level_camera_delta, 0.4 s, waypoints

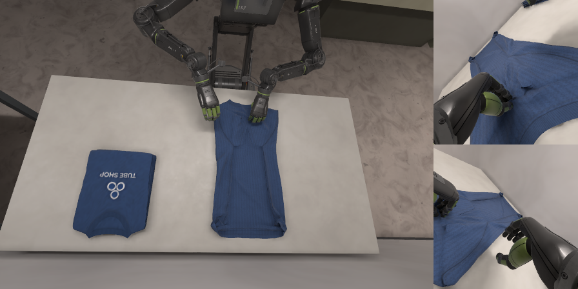R 62 817 416, 11 97 -23, 40 -25 -88, 40, tips 15 20 124, 21 74 125, 4 74 125, -13 75 122, -28 77 110. L 267 920 444, -2 100 -9, 21 9 97, 2, tips 15 -35 126, 22 -52 126, 4 -52 127, -13 -49 122, -28 -51 109. Base. Camera 1740, 9 95 31, 100 -10 0

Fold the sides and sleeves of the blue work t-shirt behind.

R500500500500500500501t500500500i500501501m501500500r500500500l500500500 L501502502499500500498t502478492i497514495m501507496r500502499l501502500 B500500500
